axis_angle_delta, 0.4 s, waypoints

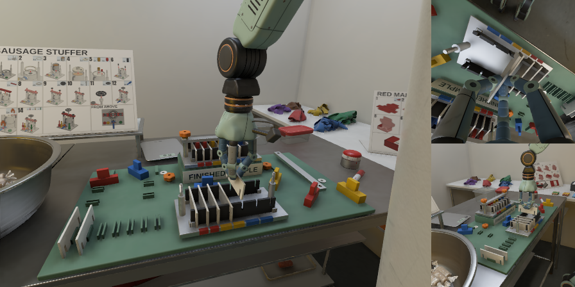R 341 49 983, 1 1 -100, 12 99 1, 2, tips 0 -11 147, 6 5 146, -7 5 146. Base. Camera -62 267 1225, 86 -36 -35, -38 -92 2

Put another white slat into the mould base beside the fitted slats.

position: -0.1 -0.3 -1.0; rotation: -1.00 -0.02 -0.07 0.5; gripper: 0.0; thumb: 0.0 0.9 -0.4; index: -0.7 -0.9 -0.6; middle: 0.5 -0.7 -0.4
base: 0.0 0.0 0.0
